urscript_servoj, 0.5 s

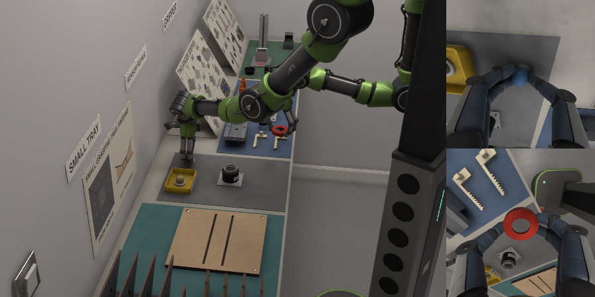R joints -28 -10 113 -16 -69 -155, 419 -71 118, -5 -1 -100, -100 -6 5, 47, tips 0 -33 145, 12 32 146, -12 30 146. L joints -4 31 44 36 -59 107, 650 139 23, -4 6 -100, 46 -88 -7, 17, tips 0 18 144, 12 -16 146, -12 -17 147. Torso joints 792. Base. Camera -560 1462 1170, 53 -66 -53, -78 -62 0
servoj([-0.4890, -0.1781, 1.9707, -0.2744, -1.1981, -2.6966]) # right
rq_move(160) # right
set_thumb([0.000, -0.033, 0.145]) # right
set_index([0.012, 0.032, 0.146]) # right
set_middle([-0.012, 0.030, 0.146]) # right
servoj([-0.0614, 0.5359, 0.7665, 0.6230, -1.0373, 1.8650]) # left
rq_move(220) # left
set_thumb([0.000, 0.018, 0.144]) # left
set_index([0.012, -0.016, 0.146]) # left
set_middle([-0.012, -0.017, 0.147]) # left
set_torso([0.792])
set_base([0.000, 0.000, 0.0000])

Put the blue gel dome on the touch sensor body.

servoj([-0.4897, -0.1792, 1.9724, -0.2750, -1.1986, -2.6961]) # right
rq_move(191) # right
set_thumb([0.000, -0.008, 0.139]) # right
set_index([0.012, 0.011, 0.140]) # right
set_middle([-0.012, 0.011, 0.140]) # right
servoj([-0.0661, 0.3672, 1.2163, 0.5550, -1.2729, 2.0308]) # left
rq_move(250) # left
set_thumb([0.000, 0.009, 0.141]) # left
set_index([0.012, -0.011, 0.143]) # left
set_middle([-0.012, -0.008, 0.144]) # left
set_base([0.000, 0.000, -0.0001])
